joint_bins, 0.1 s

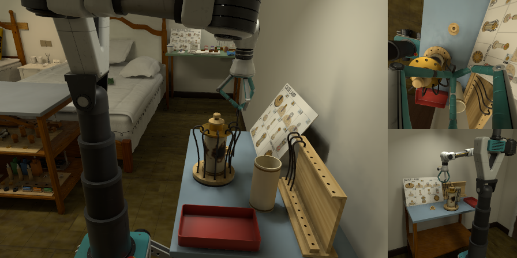R joints 86 13 -100 103 83 -80 110, 494 97 234, 0 1 -100, 95 -31 0, 0, tips 0 -6 164, 5 5 166, -3 4 166. Torso joints 497. Base. Camera 338 -847 601, 0 91 -42, 100 2 2

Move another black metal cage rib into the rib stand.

129 134 128 124 130 128 84 37 128 128 128 128 128 128 128 128 128 130 128 128 128
